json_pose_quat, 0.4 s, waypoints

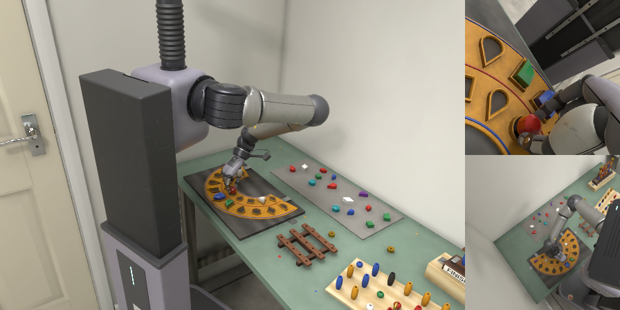R 264 -33 802, 1 0 -100, -99 15 -1, 9, tips 13 24 104, 13 54 105, 5 38 53, -8 36 47. Base. Camera -570 -684 1527, 69 54 -49, 62 -78 1
{"arm": {"position": [0.264, -0.033, 0.802], "rotation": [0.006, -0.654, 0.757, -0.003], "gripper": 0.009, "thumb": [0.013, 0.024, 0.104], "index": [0.013, 0.054, 0.105], "middle": [0.005, 0.038, 0.053], "ring": [-0.008, 0.036, 0.047]}, "base": [0.000, 0.000, 0.000]}

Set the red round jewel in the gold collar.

{"arm": {"position": [0.264, -0.033, 0.794], "rotation": [0.003, -0.652, 0.758, -0.001], "gripper": 0.000, "thumb": [0.014, 0.036, 0.101], "index": [0.015, 0.042, 0.102], "ring": [-0.008, 0.035, 0.048]}, "base": [0.001, 0.000, 0.001]}
